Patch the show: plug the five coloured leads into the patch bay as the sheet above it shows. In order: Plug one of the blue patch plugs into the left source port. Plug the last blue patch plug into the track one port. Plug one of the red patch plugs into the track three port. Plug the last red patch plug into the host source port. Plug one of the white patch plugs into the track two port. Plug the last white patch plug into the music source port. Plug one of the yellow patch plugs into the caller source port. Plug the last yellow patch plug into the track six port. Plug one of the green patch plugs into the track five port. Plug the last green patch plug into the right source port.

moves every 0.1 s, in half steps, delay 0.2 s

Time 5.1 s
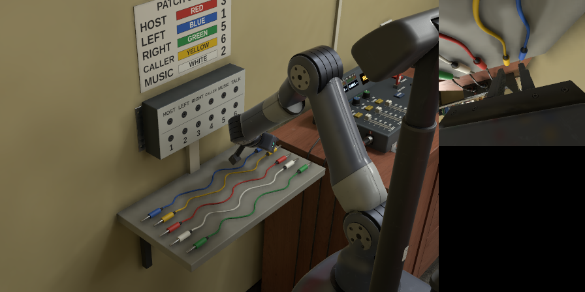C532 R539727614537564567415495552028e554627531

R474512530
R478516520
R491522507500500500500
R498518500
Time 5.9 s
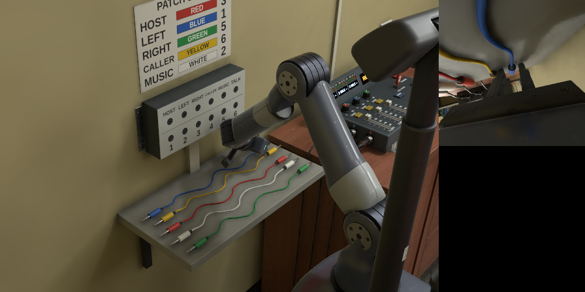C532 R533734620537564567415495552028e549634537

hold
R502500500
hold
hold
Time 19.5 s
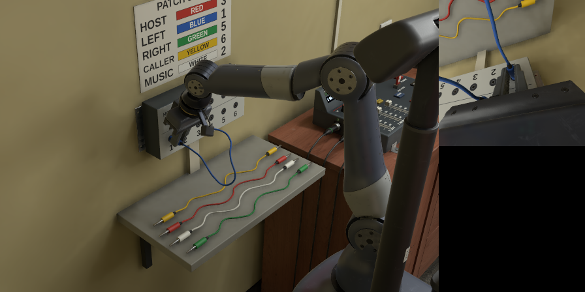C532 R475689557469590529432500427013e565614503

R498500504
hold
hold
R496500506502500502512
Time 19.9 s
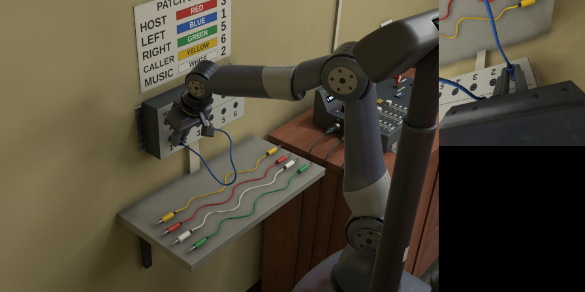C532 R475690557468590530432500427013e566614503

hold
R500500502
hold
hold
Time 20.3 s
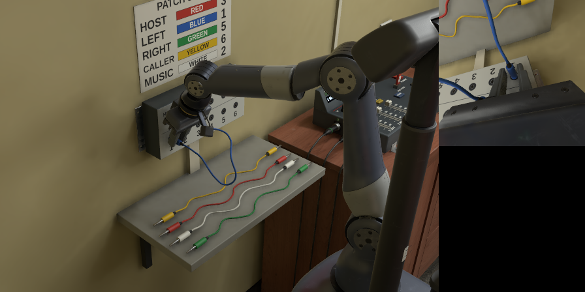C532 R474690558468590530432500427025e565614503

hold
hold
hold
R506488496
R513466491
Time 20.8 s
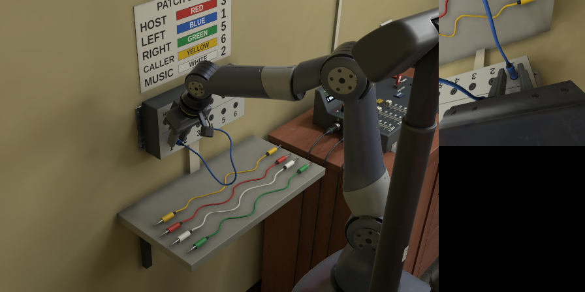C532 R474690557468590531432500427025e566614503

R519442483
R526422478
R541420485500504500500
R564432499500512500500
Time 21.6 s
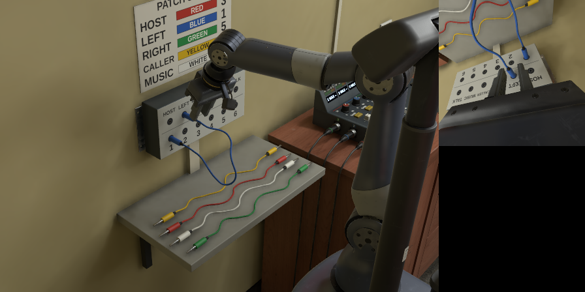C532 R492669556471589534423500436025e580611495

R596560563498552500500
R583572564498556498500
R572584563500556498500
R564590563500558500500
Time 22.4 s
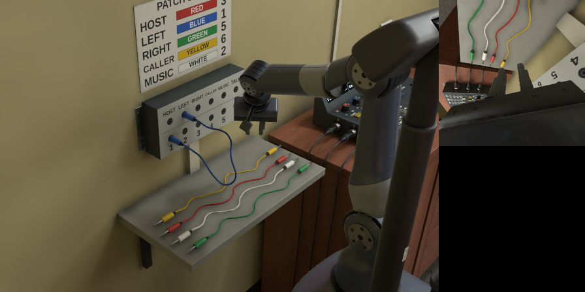C532 R527699584504590544401500510025e579612501

R564582563500554500500
R562580557500554500500
R551570546500546500500
R538558533500536500500
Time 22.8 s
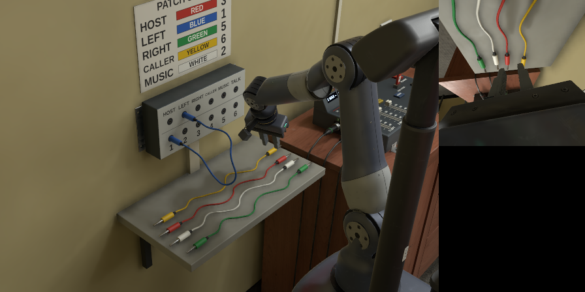C532 R541718598522590537414500550025e570616517

R521538520502524500500
R510516507
hold
hold
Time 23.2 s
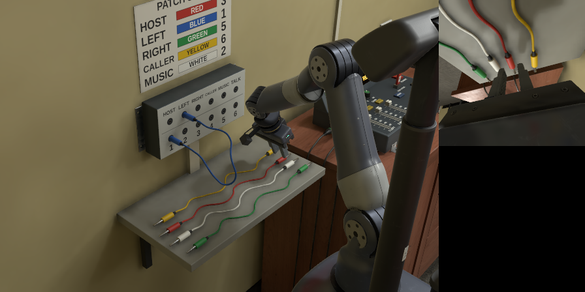C532 R548729604530590531428500570025e565623530

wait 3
R498500500
hold
R500500498
hold
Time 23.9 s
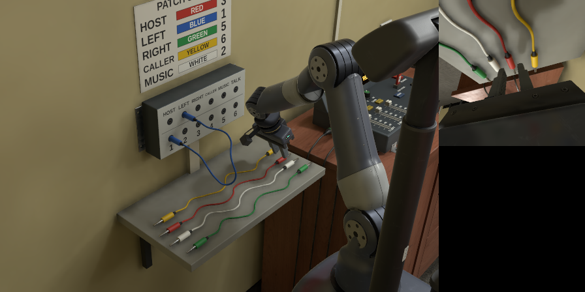C532 R548729604530590532428500569025e565623530

hold
R500512498500500500497
R500526496500502500500
R500530498
R500524498
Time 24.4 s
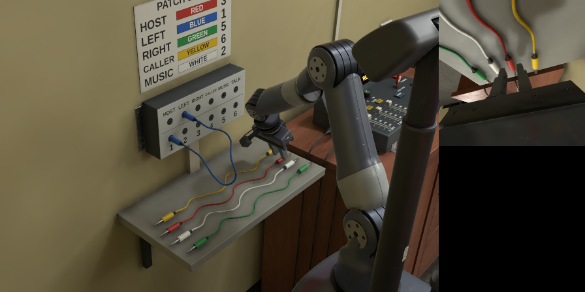C532 R547731604530590531428500569022e564623530

R502512498
hold
hold
R500500500
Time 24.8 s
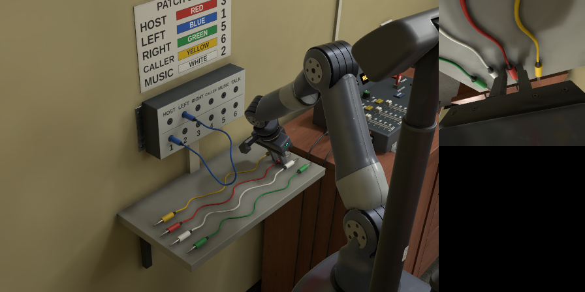C532 R547735603531590531429500570022e563625533

R500500500500500500478
hold
hold
hold
hold
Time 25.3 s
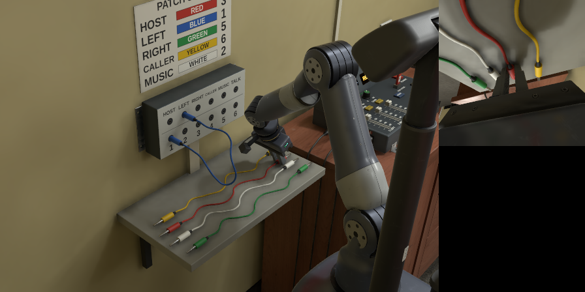C532 R547735603531590531429500570013e563625533

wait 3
R502496498
R502480498500496500500
R500462494500490500500
R486442479500474500500
R469428462500456500500
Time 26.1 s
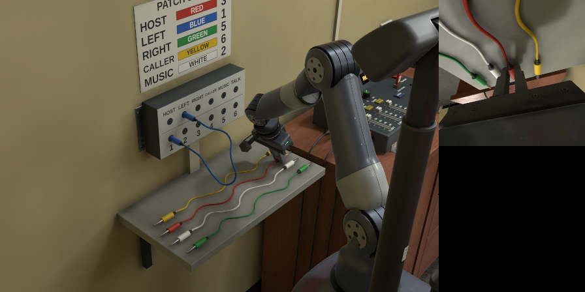C532 R547732603530590532427500568012e563624532

R454412450500444500500
R446406450500440500500
R442404450500438500500
R440402447500438500500
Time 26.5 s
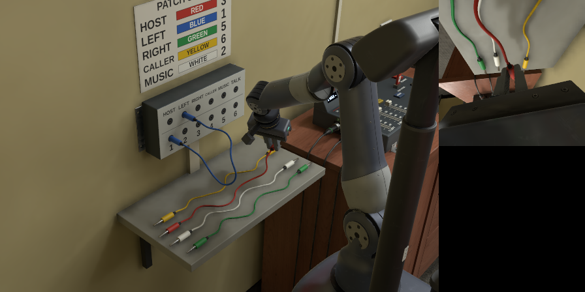C532 R540716595517590540408500540012e570616517

R436400447500438500500
R436404449500440500500
R434406449500440500500
R435412451500438500500
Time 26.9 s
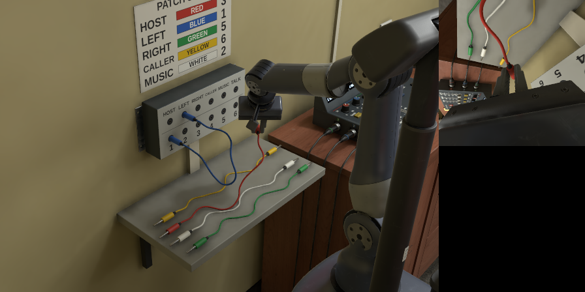C532 R526695583497590544400500494012e580611501

R439422455500438500500
R443438460500440500500
R447470464500442500500
R454506473500450500500
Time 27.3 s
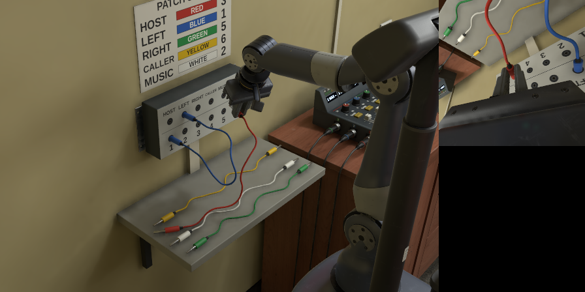C532 R513677573478589539413500450012e586611493

R461544481500470500500
R469568488
R474566500
R479548509
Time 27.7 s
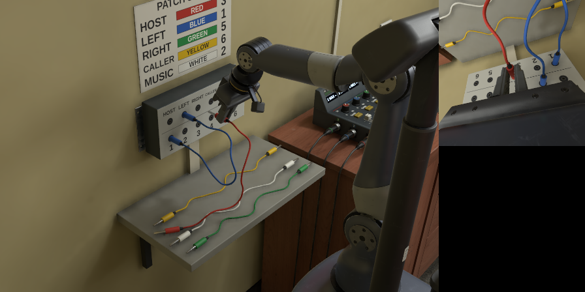C532 R503681567468589531432501427012e585611494

R489526507
hold
hold
hold
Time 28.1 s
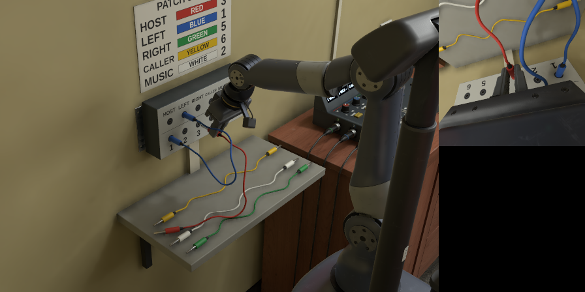C532 R499690568468589531431500427012e580611498

hold
hold
R502500502
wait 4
R496500506498498500500
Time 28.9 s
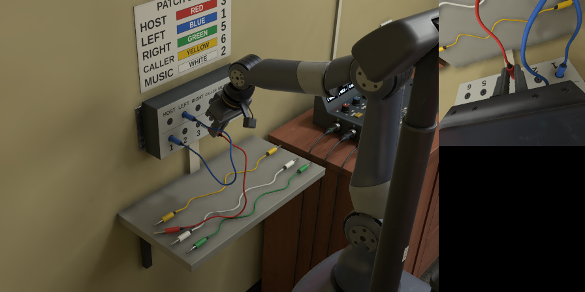C532 R499690568468589531431500427012e580611498

R489500511
R483500517
R481498519
R478500522
R474500526
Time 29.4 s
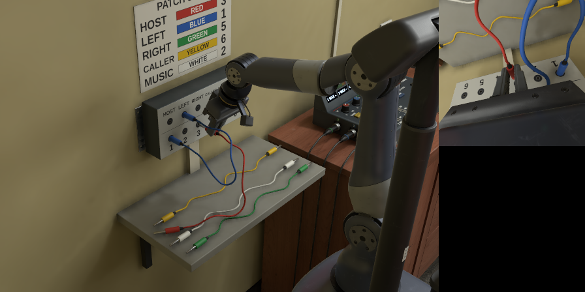C532 R497690570468590530432500427012e577612501

R472498528
R472498528
R476500522
hold
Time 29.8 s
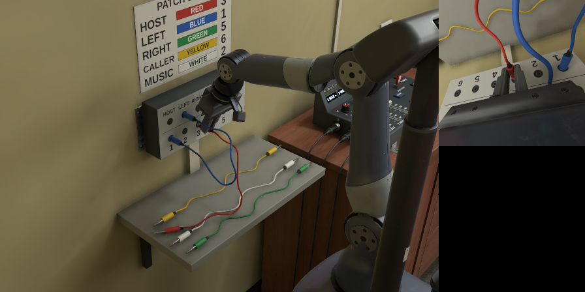C532 R492690574469591529432500427012e572613505

R491500509
R498500504
hold
hold
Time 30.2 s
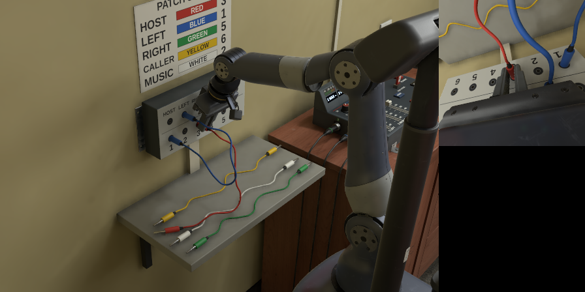C532 R491690575469591529432500427012e571614506

hold
R498500504502498502512
hold
hold
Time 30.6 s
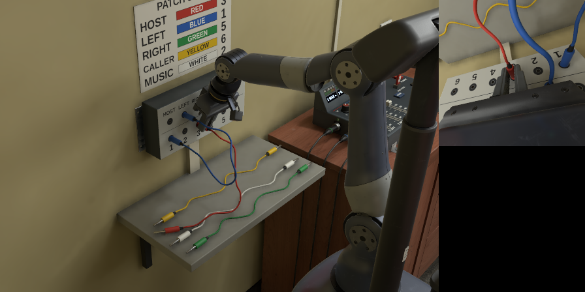C532 R491690575468590529432500427012e571613506

hold
hold
hold
hold
hold
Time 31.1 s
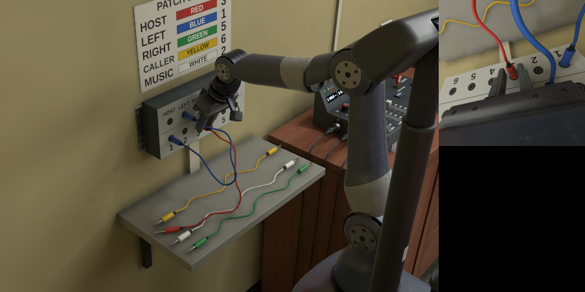C532 R491690576467590530433500426024e572613506

R506488494
R515468487
R524444480
R532428472
R533424460
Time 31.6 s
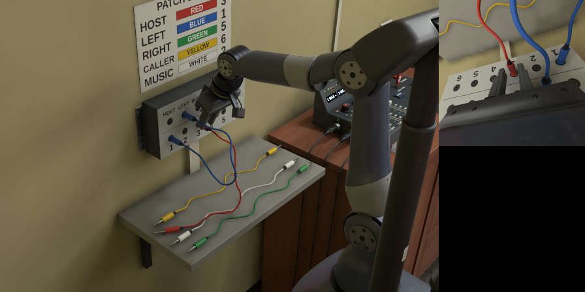C532 R493685574467590530433500426024e573613504

R528430442498496500500
R516454421496488496500
R498488396494480494500
R480524388493474491500
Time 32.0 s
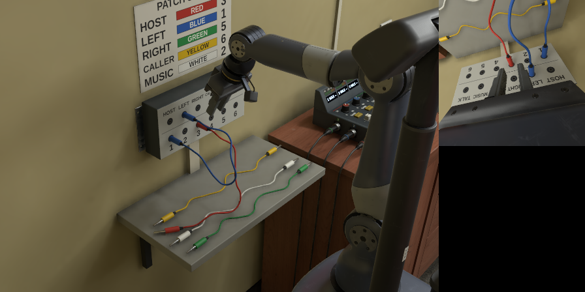C532 R499670563467590528434500425024e583611495

R468546389493466489500
R459564405491460485500
R452582420491454483500
R446596440493450481500
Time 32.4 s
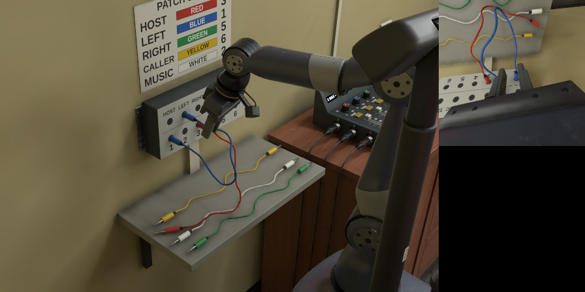C532 R494676540469593518452500412024e588611491

R445604458493448481500
R446608470495450482500
R450612474497454480500
R457614479499460482500
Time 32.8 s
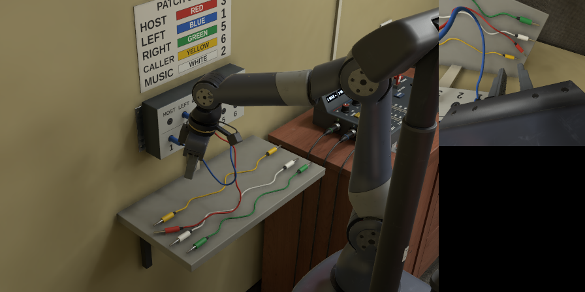C532 R483697528479598503488500401024e573612497

R469612488501468486500
R479600492503472490500
R488572499502476494500
R496542502500482498500
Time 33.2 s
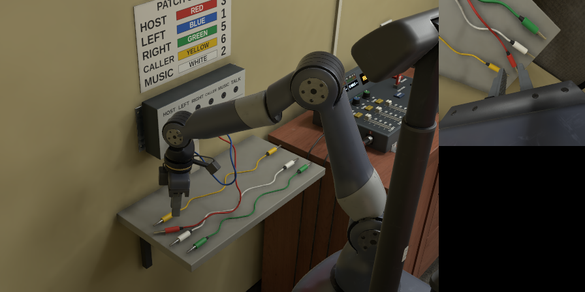C532 R474722524492600499517500401024e551620503

R500516502
hold
hold
hold
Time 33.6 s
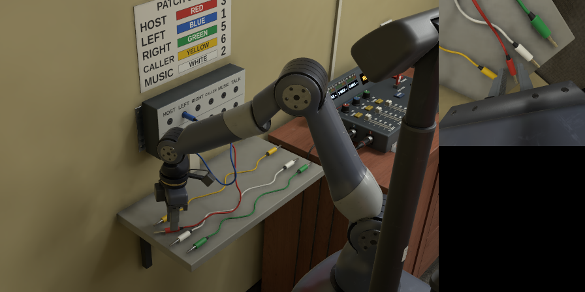C532 R473730524494600498527500404024e543624505

hold
R504510502
R506522504500502500500
R506526502
R504522500
R502512500
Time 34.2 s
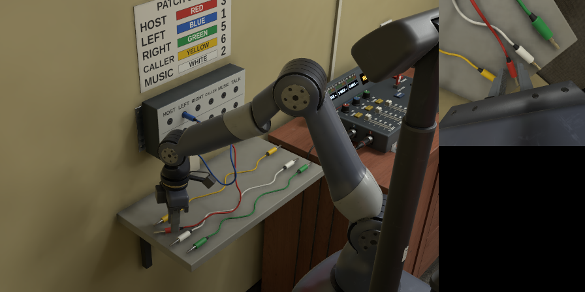C532 R473733524494600498526500404024e542624505

hold
hold
hold
R502500500500500502475
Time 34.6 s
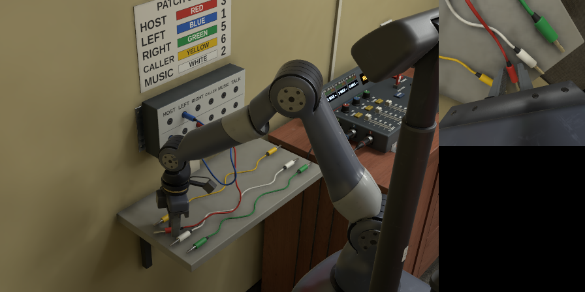C532 R473736524494600498526500403024e541625506

hold
R502498500500500500500
hold
hold
hold
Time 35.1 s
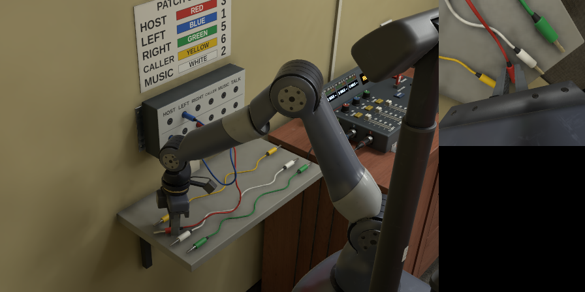C532 R473736524493600498526500403013e541625506

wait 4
R502486500500502500500
R502464498500504500500
R502436502500518500500
R501410510500538500500
R502392526500554500500
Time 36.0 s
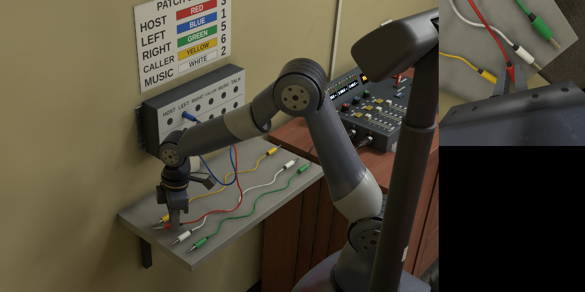C532 R473731524494600499523500403013e543624505

R505384546500560502500
R508382559500560502500
R512382559500558500500
R520390560500558500500
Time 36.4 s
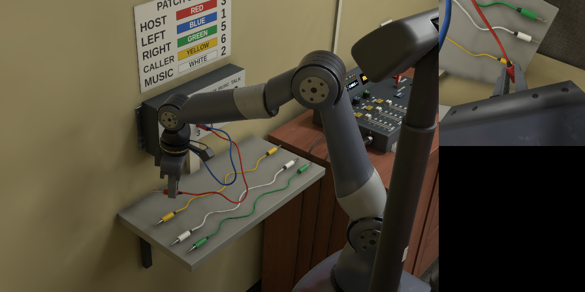C532 R473707531493600502483500401013e551619504

R531396562500558500500
R538414557500550500500
R535444543500536500500
R524470528500522500500
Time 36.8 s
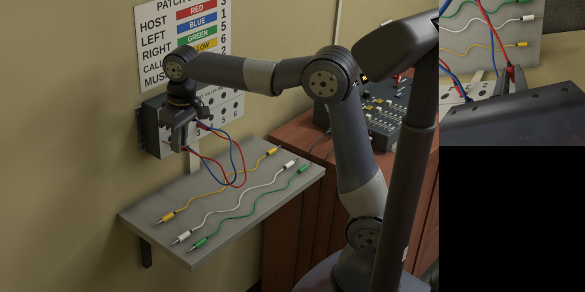C532 R478684545494600504443500418013e557617506

R511488513
R504498502500502500500
hold
hold
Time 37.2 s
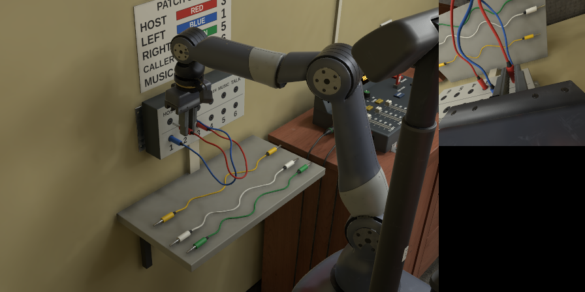C532 R482678549495600505432500427013e560617507

R502498500
R502498502
R498498506
R493498512
R487498515
R483498519
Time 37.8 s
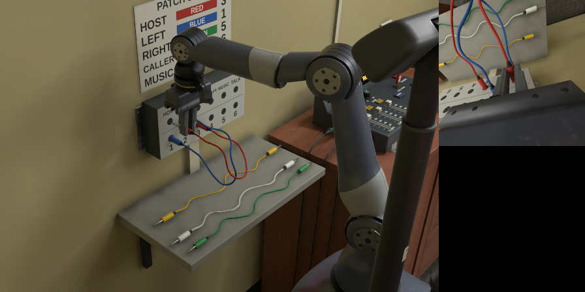C532 R482678550495600505432500427013e559617507

R478498522
R474500526
R474500526502500500500
R476500526
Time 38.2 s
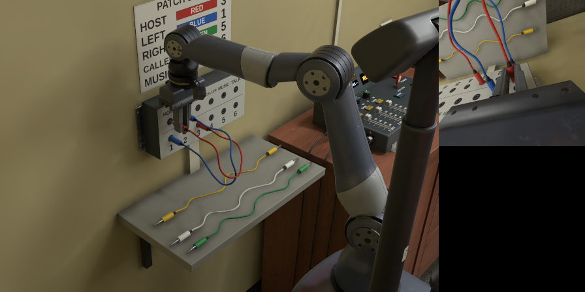C532 R478678554495600505432500427013e555619510

R480500521
R487500513
R493500510
R498500504
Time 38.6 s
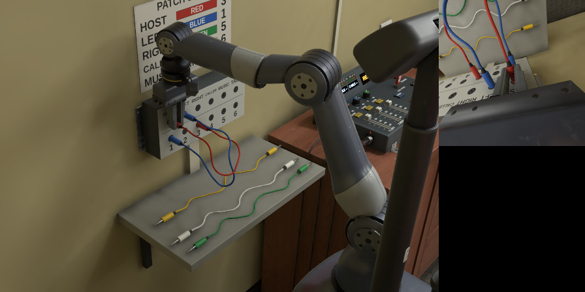C532 R475678557497600504432501427013e549622513

R500500504
hold
hold
R498500504502500502512
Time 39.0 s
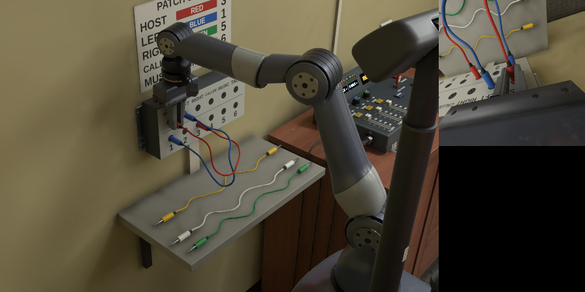C532 R475678557496600504432501427013e550622513

hold
hold
hold
hold
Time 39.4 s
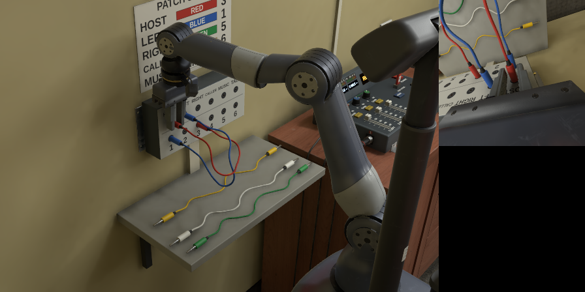C532 R474678557495600505432500427025e550622513

hold
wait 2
R506486498500502502500
R513466493
R536460501502514502500
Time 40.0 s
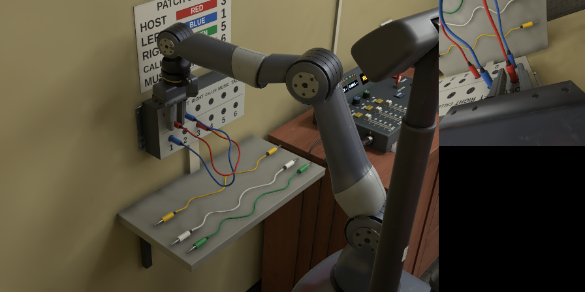C532 R474678557495600505432501427025e551622513

R571470521506534504500
R596488537508550505500
R607502544508556505500
R609516546510558505500
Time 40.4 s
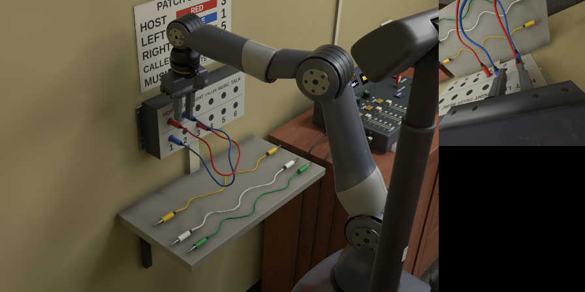C532 R482672559494599508423500436025e558618510

R609530548510558505500
R605546548510552503500
R597564545508546501500
R583578540508538499500
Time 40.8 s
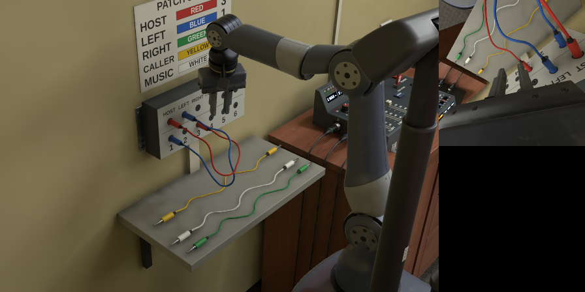C532 R505675569495598517403500474025e572613505

R575592538508534499500
R569594537508534499500
R571594539508538499500
R573592541508544499500
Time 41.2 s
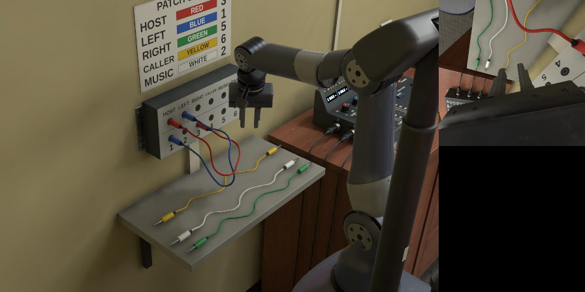C532 R524692578501597523400500505025e577612504

R575588542510550497500
R573584543510552495500
R569578543510550495500
R559568540506544496500
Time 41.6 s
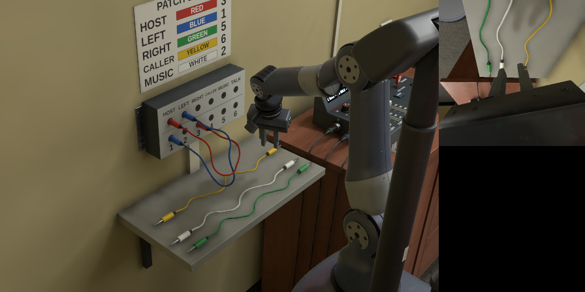C532 R539712587511595527407500538025e575614511

R544552531504532496500
R526532522502520498500
R511512509
hold
